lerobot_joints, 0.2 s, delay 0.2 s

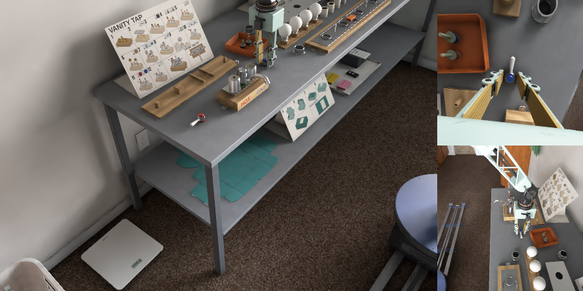R joints -14 57 84 0 40 -76, 904 214 828, 0 0 -100, -100 0 0, 42. Torso joints 151. Base. Camera -37 1519 1842, 50 -52 -69, -75 -66 -5
{"j1.pos": -13.8, "j2.pos": 56.5, "j3.pos": 84.0, "j4.pos": 0.0, "j5.pos": 39.6, "j6.pos": -76.0, "grip.pos": 24, "t1.pos": 151.5, "forward.pos": 0.0, "left.pos": 0.0, "turn_left.pos": 0.0}

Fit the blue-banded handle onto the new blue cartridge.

{"j1.pos": -13.8, "j2.pos": 56.6, "j3.pos": 83.9, "j4.pos": 0.0, "j5.pos": 39.7, "j6.pos": -76.0, "grip.pos": 9, "t1.pos": 151.4, "forward.pos": 0.0, "left.pos": 0.1, "turn_left.pos": 0.0}
